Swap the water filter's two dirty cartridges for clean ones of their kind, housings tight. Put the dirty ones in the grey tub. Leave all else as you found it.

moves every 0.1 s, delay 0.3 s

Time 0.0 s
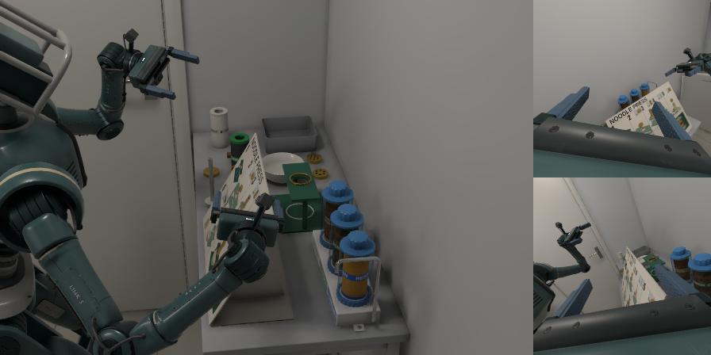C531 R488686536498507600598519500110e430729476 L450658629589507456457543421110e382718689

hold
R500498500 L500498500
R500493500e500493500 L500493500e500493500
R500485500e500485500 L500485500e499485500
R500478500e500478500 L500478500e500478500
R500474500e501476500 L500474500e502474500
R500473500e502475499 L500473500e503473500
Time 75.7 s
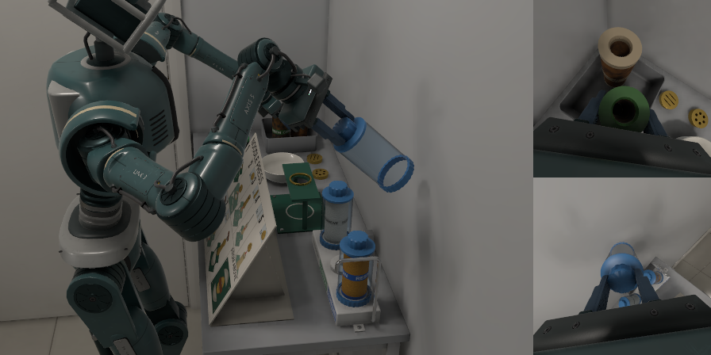C531 R535643528572568510462552423043e469640461 L515746742551582526546499411056e426658714

hold
hold
L499498500
L497491499
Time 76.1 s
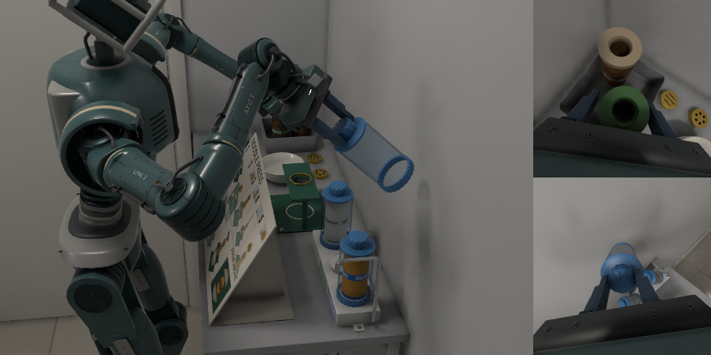C531 R535643528572568510462552423043e469640461 L515746742551582526546499411077e426658714

L495481498
L492465496500501501500
L489454493
L483451487499504502500
L476456480499507504500
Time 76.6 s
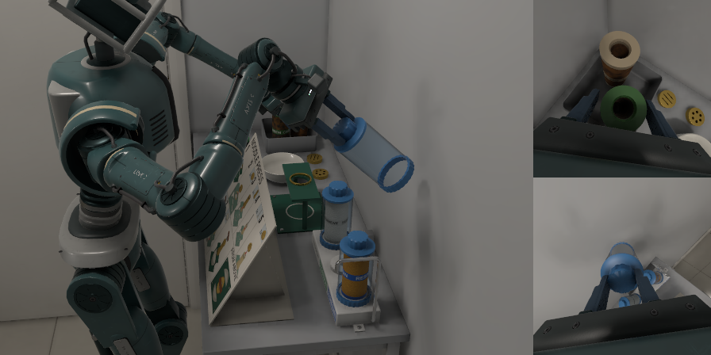C531 R535643528572568510462551423043e469640461 L513742741551582526546500411077e423657715

L469467471500514504500
L465480463502522502505
L464492457505527499500e454495490
L463502454506528497500e456495487
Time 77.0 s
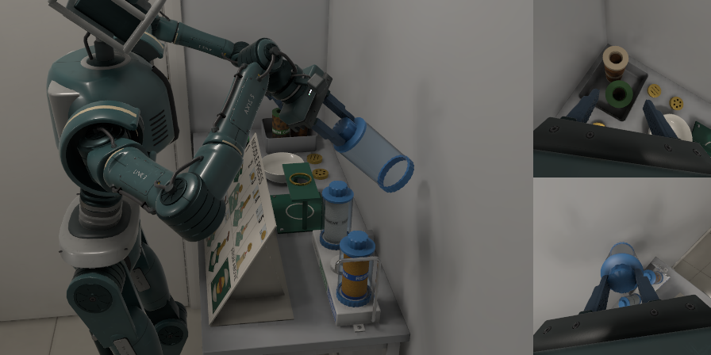C531 R535643528572568510462552423043e469640461 L506723736550584523541500409077e409652715

L464510452504522497500e462494487
L464514453500513498500e469492487
L467518456496502499500e473499488
L469521461494493500500e478507489
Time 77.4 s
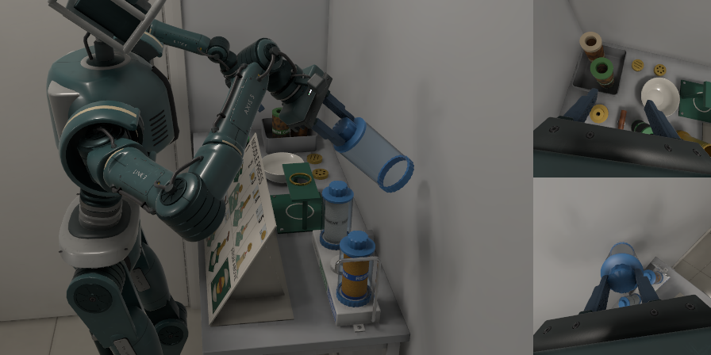C531 R535643528572568510462552423043e469640461 L492718719556582510508507401082e390650711

L477518469494489500500e484510492
L484514478495489500500e491509495
L492508489496493500500
hold
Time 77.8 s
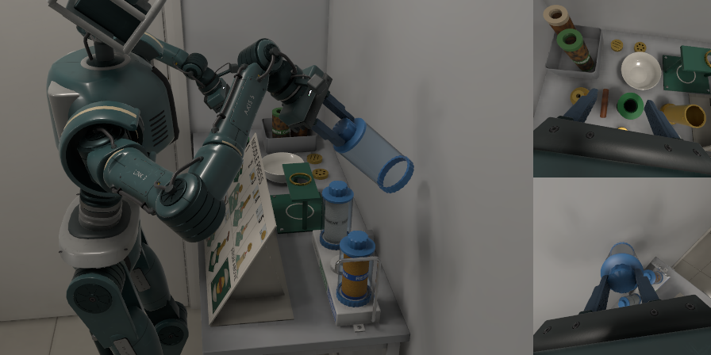C531 R535643528572568510462551423043e469641461 L478725701558582505502505400082e379650705

hold
L500500500
hold
hold
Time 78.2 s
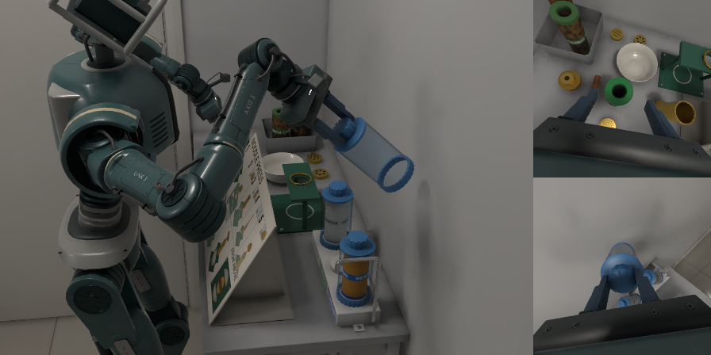C531 R535643528572568510462552423043e469641461 L474729695557582507512499401082e376652704

hold
L505510502501500501500
L510521503
L516532505
L518537505
L515533504
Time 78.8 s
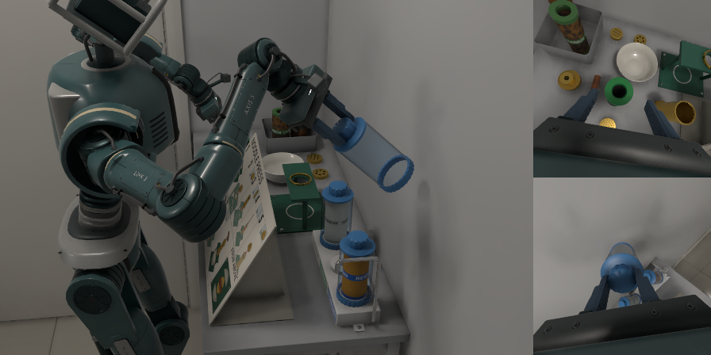C531 R535643528572568510462552423043e469641461 L475730696557582507512500401082e377652705

L509523502
L504512501
hold
hold
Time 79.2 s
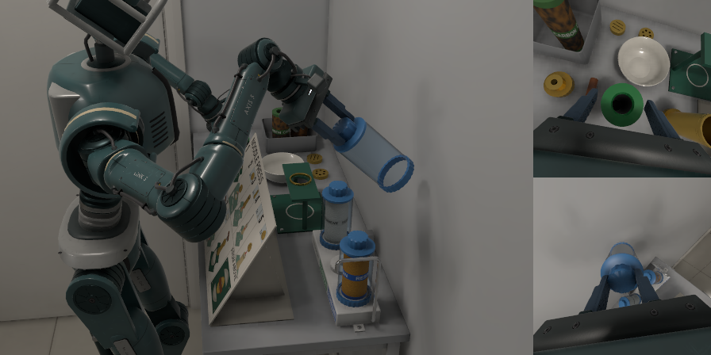C531 R535643528572568510462551423043e469641461 L482744698557582507512500401082e390658710

hold
L500500500500500500467
hold
hold
hold
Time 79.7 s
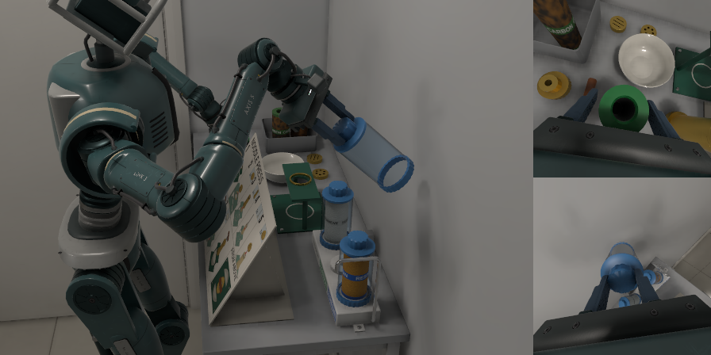C531 R535643528572568510462552423043e469641461 L483747698557582507512500401082e393659711

hold
hold
hold
hold
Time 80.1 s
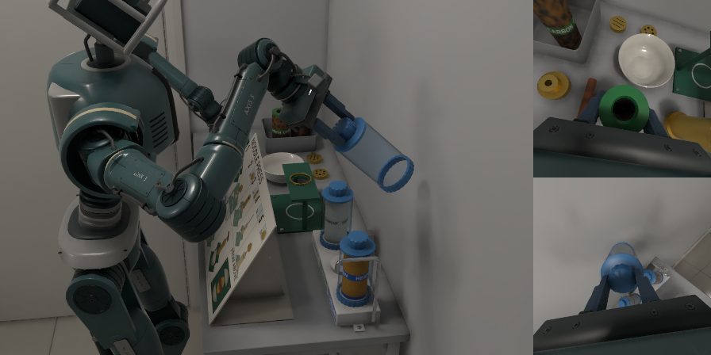C531 R535643528572568510462552423043e469641461 L483747698557582507512500401057e393659711

L500494499500500500490
L501484499
L505471494500503500500
L513462485500506500500
L520458476500509500500
L526460471500511500500
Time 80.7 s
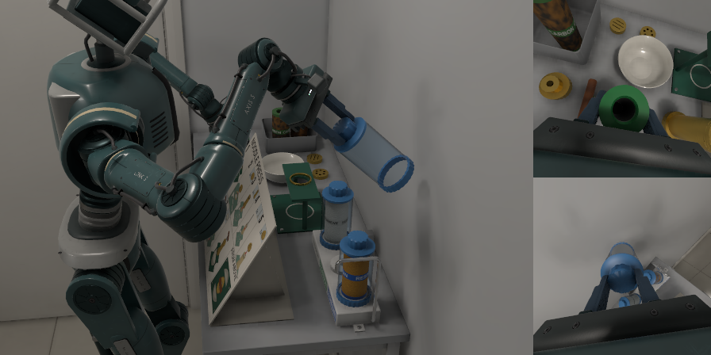C531 R535643528572568510462551423043e469641461 L483744698557582507513500401057e392658711

L528460467500512499500
L529461465500512499500
L527463463500511499500
L525466461500510500500
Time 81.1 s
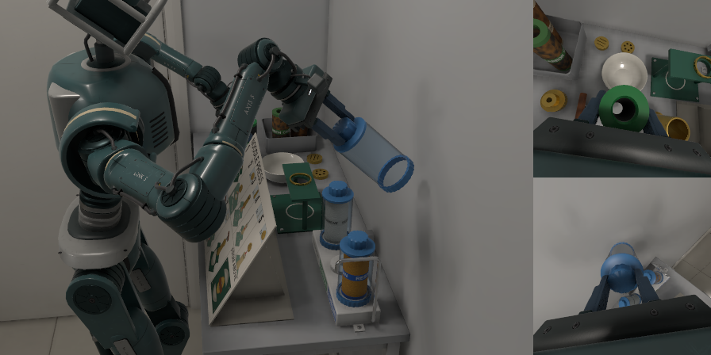C531 R535643528572568510462552423043e469641461 L490728689557582501501500400057e393655712

L524469457499509500500
L522473454499507500500e547492502
L519476451500506500500e552489499
Re498497499 L518478449500504499500e555486495
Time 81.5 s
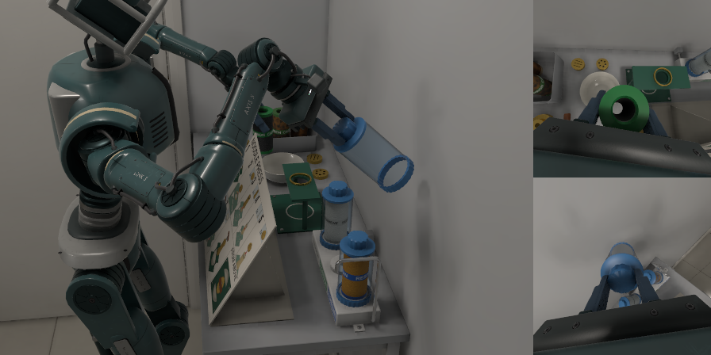C531 R535643528572568510462551423043e469641461 L501713674556582492485500401057e406654714

L516481448500503499500e557486490
L515482447500503500500e559484484
L513485447
L513486446500501500500
